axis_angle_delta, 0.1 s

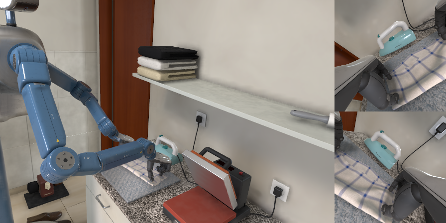R 629 -487 35, 3 1 -100, 99 16 3, 32, tips 21 27 176, 21 100 178, 9 62 106, -14 57 94, -31 55 85. L 582 -216 35, 3 0 -100, -99 -15 -3, 34, tips 22 -27 176, 22 -101 178, 9 -62 106, -14 -57 94, -30 -55 85. Camera -137 -1450 862, 61 72 -33, 78 -62 7

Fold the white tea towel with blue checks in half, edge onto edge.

right position: 0.2 0.1 -0.2; rotation: 0.14 -0.98 -0.17 0.2; gripper: 4.0; thumb: 0.1 -0.7 0.0; index: 0.0 0.5 0.0; middle: 0.0 0.0 0.0; ring: 0.0 0.0 0.0; little: 0.1 0.0 0.0
left position: 0.3 0.0 -0.1; rotation: 0.24 -0.97 -0.05 0.2; gripper: 4.1; thumb: 0.0 0.6 0.0; index: 0.0 -0.4 0.0; middle: 0.0 0.0 0.0; ring: 0.0 0.0 0.0; little: 0.0 0.0 0.0
